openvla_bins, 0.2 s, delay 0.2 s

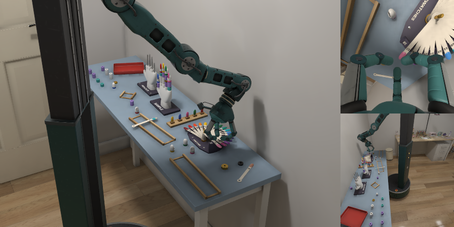R 189 101 1819, -9 89 44, 82 -18 54, 20, tips 0 -18 136, 16 9 136, -16 9 136. Base. Camera 1870, -1 -86 -50

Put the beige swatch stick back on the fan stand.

134 135 117 127 198 163 35 128 128 128 128 128 128 128 128 128 128 128 128
